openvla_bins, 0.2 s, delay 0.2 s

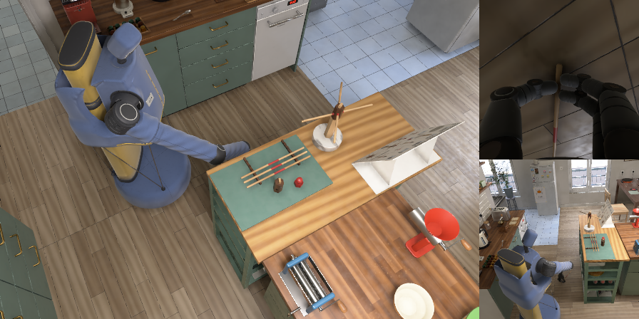R 3 90 2732, -3 51 86, 8 -86 51, 2, tips 0 -14 160, 15 11 160, -15 11 159. Base. Camera 2419, 3 -50 -86

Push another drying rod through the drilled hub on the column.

128 128 129 128 128 128 0 128 127 129 128 129 130 128 130 130 128 128 128
